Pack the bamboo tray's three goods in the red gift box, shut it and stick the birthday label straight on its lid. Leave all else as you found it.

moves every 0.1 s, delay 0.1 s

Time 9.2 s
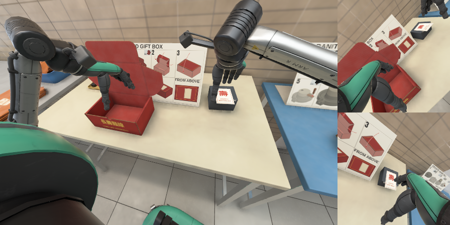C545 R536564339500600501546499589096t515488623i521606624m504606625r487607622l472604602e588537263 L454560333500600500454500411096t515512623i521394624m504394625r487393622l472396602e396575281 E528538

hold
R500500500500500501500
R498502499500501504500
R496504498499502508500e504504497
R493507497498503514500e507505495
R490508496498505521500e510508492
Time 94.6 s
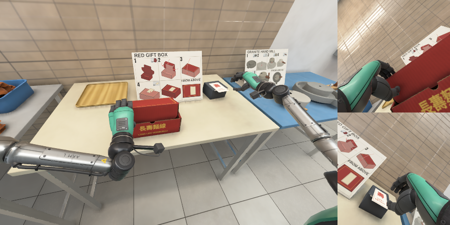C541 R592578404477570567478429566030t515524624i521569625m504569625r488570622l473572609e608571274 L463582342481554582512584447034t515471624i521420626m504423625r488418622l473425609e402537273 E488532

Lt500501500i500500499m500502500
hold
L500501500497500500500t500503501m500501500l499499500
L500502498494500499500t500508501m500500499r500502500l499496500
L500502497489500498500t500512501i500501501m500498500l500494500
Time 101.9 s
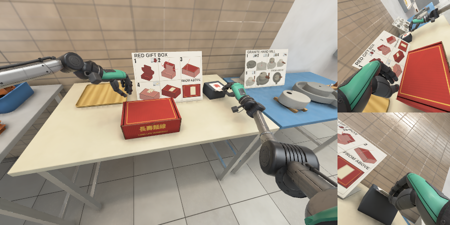C541 R589594419473550582484413547000t515539624i520550624m503551625r488548622l473549610e581577293 L453576370517597519436526428007t515464625i521442625m504442626r488441622l472439609e397531268 E488532

R500465498r500498499
R501459497i500492497e516502490
R501457498
R497459494
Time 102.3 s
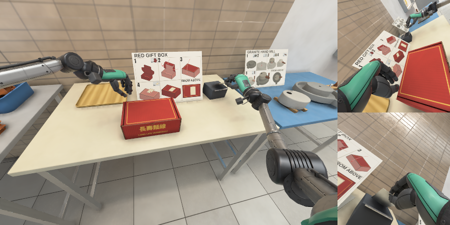C541 R589579419473550582485413547000t516540623i521551625m503550625r488546621l473549610e586578289 L453576370517597519436526428007t515464625i521442625m504442626r488441622l472439609e397531268 E488532

R490460488501500500500
R479471478503500500500
R468485467505501501500
R461497460506501502500e514524458
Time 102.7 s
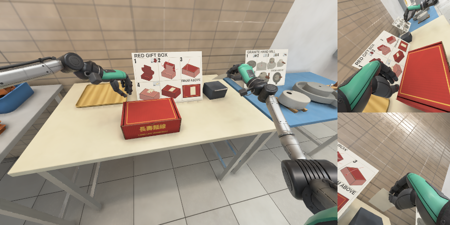C541 R582567411474547584485412544000t516540623i521551625m503550625r488546621l473549610e594582279 L453576370517597519436526428007t515464625i521442625m504442626r488441622l472439609e397531268 E488532

R459500458506501502500
R459502459506501502500 L500499500
R459502459506501501500
R457502461505501501500e532482476
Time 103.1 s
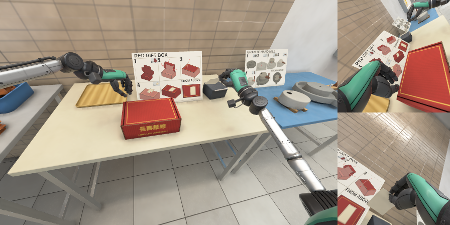C541 R565566394474539589488408537000t516540623i521551625m503550625r488546621l473549610e601587263 L453575370517597519436526428007t515464625i521442625m504442626r488441622l472439609e397531268 E488532

R455501463503501501500e532474486
R453502466501502501500t501513495m501494497e519481495
R451502470500502500500e506492501
R449502474498502499500e498498508
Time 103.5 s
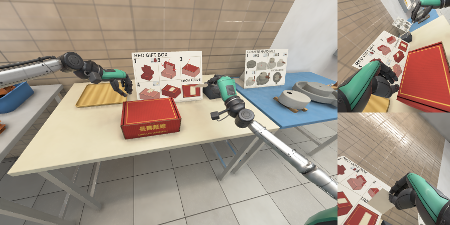C541 R546566379476536590490407534000t516540623i521551625m504550625r488546621l473549610e610579260 L453575370517597519436526428007t515464625i521442625m504442626r488441622l472439609e397531268 E488532

R447500477497501499500e491504513
R446500479495501498500e484509517
R445500480494501498500
R444499481494502499500
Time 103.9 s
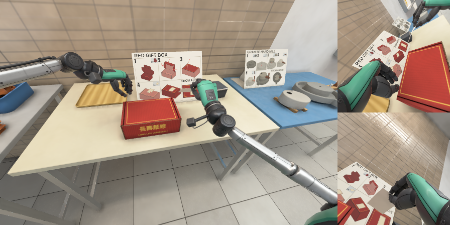C541 R524567370479542588490409540000t516540623i521551625m504550625r488546621l473549610e604583266 L453575370517597519436526428007t515464625i521442625m504442626r488441622l472439609e397531268 E488532

R443499482495502499500
R443499482495501499500
R444499482495501498500
R448502482495501499500
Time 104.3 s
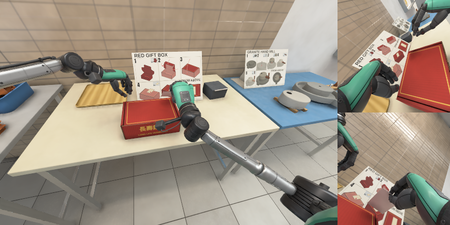C541 R501567363482548586490413547000t516540623i521551625m504550625r488546621l473549610e587591274 L453576370517597519436526428007t515464625i521442625m504442626r488441622l472439609e397531268 E488532

R454507484495501499500
R469515488496500499500
R486521492497500499500
R499523493498500500500
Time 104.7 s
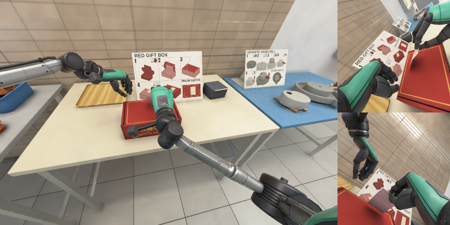C541 R488573357484554583489416553000t516540623i521551625m504550625r488546621l473549610e575595276 L453576370517597519436526428007t515464625i521442625m504442626r488441622l472439609e397531268 E488532

R503519492
R502512493
R500506496
hold
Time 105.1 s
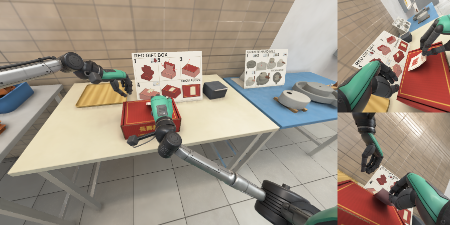C541 R488578355483554582489416553000t516540623i521551625m504550625r488546621l473549610e577596273 L453575370517597519436526428007t515464625i521442625m504442626r488441622l472439609e397531268 E488532

hold
R501500500500499500500 L503500500
R504502500500495500500 L516501503
R506504500500492500500 L531503506
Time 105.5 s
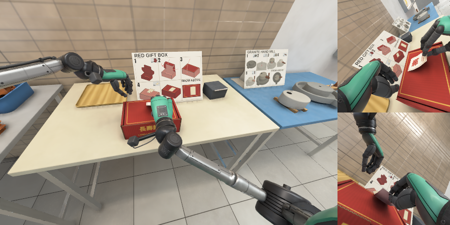C541 R489579355481554582488416553000t516540623i521551625m504550625r488546621l473549610e579596272 L456576370518597519436526428007t515464625i521442625m504442626r488441622l472439609e398531269 E488532

R506509499500493500500 L546505510e525494519
R504512498 L552507511e531493522
R501513498 L549510510
R500511498 L540513508501499500500
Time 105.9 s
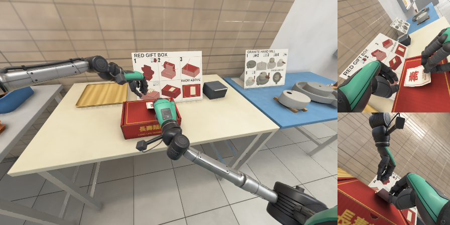C541 R490583354476554581485416552000t516540623i521551625m504550625r488546621l473549610e583595270 L475579375517597518436525428007t515464625i521442625m504442626r488441622l472439609e409529277 E488532

R499507499 L530514506
L522513505
L512509503
hold
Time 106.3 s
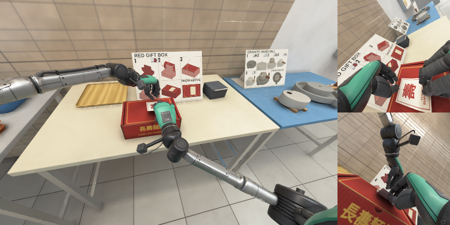C541 R490585354476554581484416552000t516540623i521551625m504550625r488546621l473549610e583595270 L484584377517597519436526427007t515464625i521442625m504442626r488441622l472439609e416532281 E488532

hold
hold
hold
L500505500
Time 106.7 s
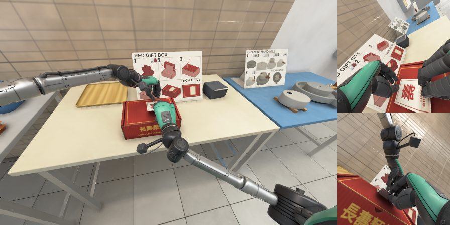C541 R490585354476554581484416552000t516540623i521551625m504550625r488546621l473549610e583595270 L484584377517597519436526427007t515464625i521442625m504442626r488441622l472439609e417532281 E488532

L500511500
L500513499
L500511499
L500508500
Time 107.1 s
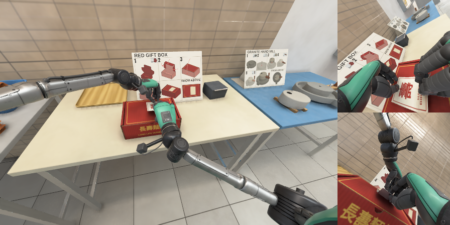C541 R490585354476554581484416552000t516540623i521551625m504550625r488546621l473549610e583595270 L484589377517597519436526427007t515464625i521442625m504442626r488441622l472439609e417534281 E488532

L500505500
L500503500
L500503500
hold
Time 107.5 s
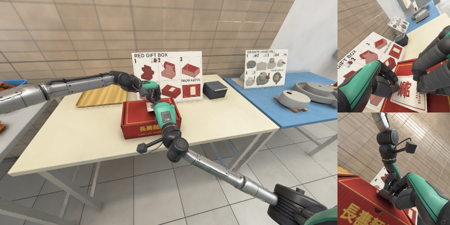C541 R490585354476554581484416552000t516540623i521551625m504550625r488546621l473549610e583595270 L484590377517597520436526427007t515464624i521442625m504442626r488441622l472439609e417535281 E488532

hold
Rt500507498i499496499m500497499 Lt500502500
Rt499500500i500499500m500499500
Rt500499500i500501500m500501500r500501500l500501500
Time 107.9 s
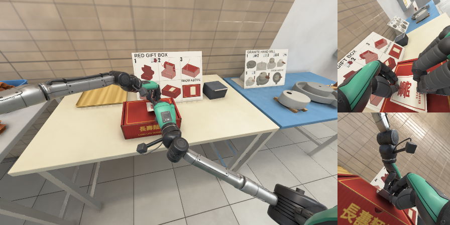C541 R490585354476554581484416552000t515539624i521551625m504550626r488546621l473549610e583595270 L484590377517597519436526427007t515464624i521442625m504442626r488441622l472439609e417535281 E488532

Rt500499500i500502500m500502500r500502500l500502500
Rt500498500i500503500m500503500r500503500l500503500
Rt500497500i500503500m500503500r500504500l500504500 Lt500502501
Rt500491500i500508500m500510500r500511501l500511500
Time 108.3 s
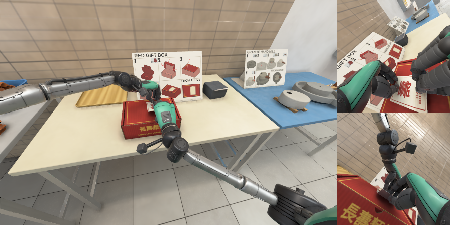C541 R490585354476554581484416552002t515537624i521554625m504553625r488549621l473552609e583595270 L484590377517597520436526427007t515464624i521442625m504442626r488441622l472439609e417535281 E488532

Rt500490500i500508500r500510500l500513500 Lt500503501
Rt500491500r500510500l499509500
Rt499494500r500506500l500505500
R501499497r500504501
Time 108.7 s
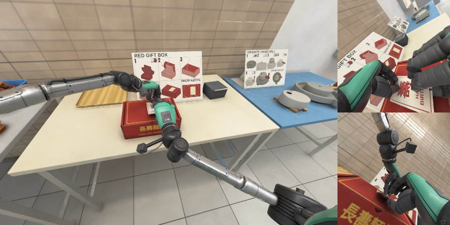C541 R490585354476554581484416552021t516526624i521562625m504562625r488561621l472564610e583595270 L484590377517597520436526427007t515464624i521442625m504442626r488441622l472439609e417535281 E488532

R502499490
R505498484
R507497481t500500501
R517494485t500501501
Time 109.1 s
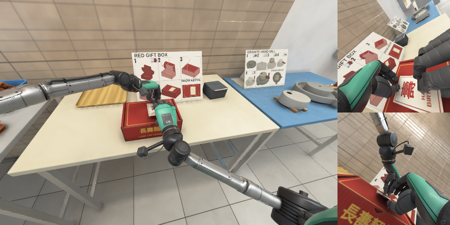C541 R492584350476554581485416552022t515525624i521562625m504562625r488563622l473565610e586595267 L485589377518597519436526427007t517465624i521442625m504442626r488441622l472439609e417535281 E488532

R532491494499500500500t499502500 Lt497503500
R547487503t499502500
R554485508t499503500 Lt496503501
R555485509500501500500t500502500 L499500500
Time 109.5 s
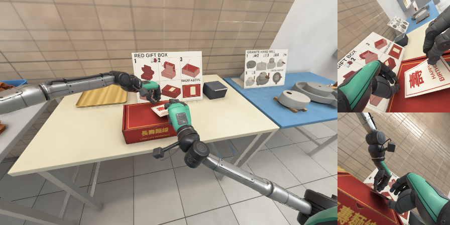C541 R508579349476554581484416552020t515527625i521562625m504562625r488563622l473565610e602586264 L485589377518597519436526427008t516465624i521442625m504442626r488441622l472439609e417535281 E488532

R553485508t500502500e543457486 L499496499
R545487507 L501494490t497502500e494486497
R534490505 L506495473t499500500
R521493503t500500499 L506501468t501499500
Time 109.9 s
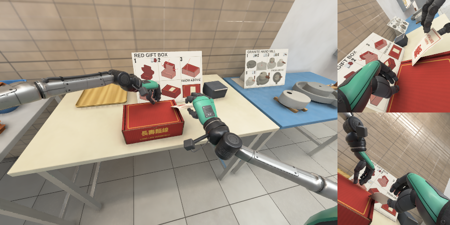C541 R526574352476554581484416552018t515529625i521562625m504562625r488563622l473565610e617569259 L486588372517597519436526427010t513467625i521442625m504442626r488441622l472439609e414529279 E488532

R510496501 L503509479t502498500
L501511493
hold
Rt501500500 L500502500t501500500
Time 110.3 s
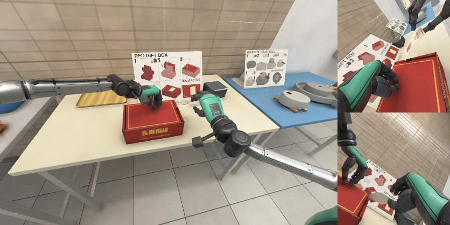C541 R529573353476554581484416552018t515529624i521562625m504562625r488563622l473565610e619566259 L487590367518596520436527427007t514464625i521442625m504442626r488441622l472439609e412527278 E488532

L501497500
L503494491500500501500t501502500
L506494475e495474492
Rt500500501 L506501470e496474492
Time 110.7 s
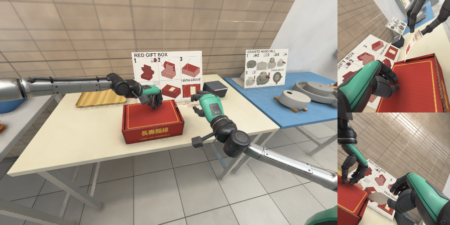C541 R529574352476554581484416552018t515529624i521562625m504562625r488563622l473565610e619566258 L488588362517597520436526427008t515465624i521442625m504442626r488441622l472439609e411522276 E488532

L503509481e498489496
L501511494t500499500e501501501
L500507500e502502502
L500502500e501498500
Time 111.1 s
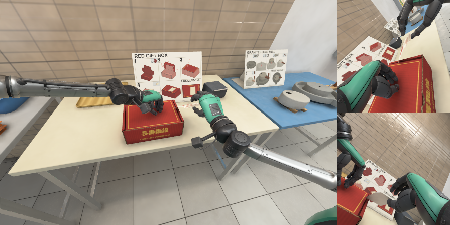C541 R529574353476554581484416552018t515529625i521562625m504562625r488563622l473565610e619566259 L489590358517596520436526428007t515464624i521442625m504442626r488441622l472439609e410519276 E488532

L500495501
L495488501t500502501
Rt500499499 L485482502
L475480500t500501500
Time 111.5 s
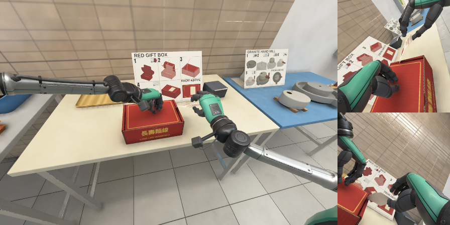C541 R529574352476554581485416552018t515529625i521562625m504562625r488563622l473565610e618566259 L486586358517597520436526428008t515465625i521442625m504442626r488441622l472439609e408518274 E488532

L470479500
Rt499500500 L471481500
L477485501
L486490501
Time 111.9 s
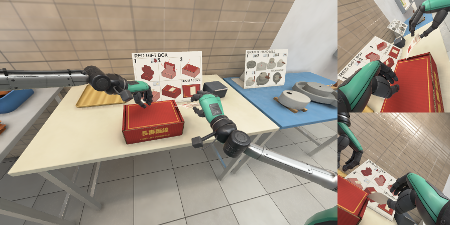C541 R529574352476554581484416552019t515528624i521562625m504562625r488563622l473565610e619566259 L475579358517597520436526428008t515465624i521442625m504442626r488441622l472439609e400520268 E488532

L494495501
hold
hold
Rt501500501
